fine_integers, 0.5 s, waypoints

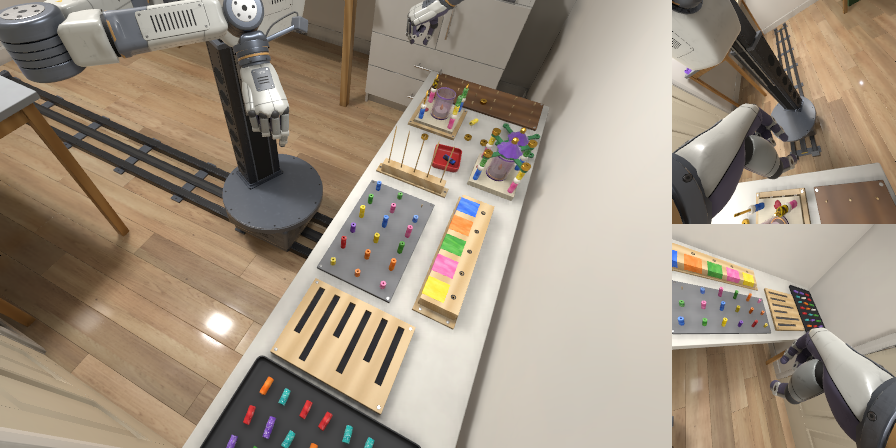R 485 -194 1010, 0 0 -100, 97 -26 0, 17, tips 15 24 125, 15 69 126, 6 43 74, -10 40 66, -22 39 60. L 320 397 964, -2 14 -99, 77 64 7, 12, tips 15 -27 124, 15 -66 125, 6 -43 74, -10 -40 66, -21 -39 59. Base. Camera 1014 -471 1517, -44 38 -81, 61 79 4
48517,-19373,100984,-24894,-19124,-71,1746,1522,2393,12474,1517,6928,12555,646,4350,7434,-960,4047,6581,-2171,3925,5977,32048,39725,96435,-12971,-27711,-1797,1249,1525,-2728,12440,1525,-6606,12523,645,-4349,7400,-1018,-3987,6600,-2119,-3914,5919,0,0,0

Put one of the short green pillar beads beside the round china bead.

48515,-19345,100983,-24893,-19129,-68,1771,1526,2402,12475,1510,6894,12553,633,4321,7390,-962,4058,6583,-2149,3906,5911,51005,35005,95933,-12320,-28791,-284,1269,1532,-2710,12442,1500,-6678,12526,640,-4342,7401,-1041,-4005,6636,-2148,-3914,6001,5,9,-1
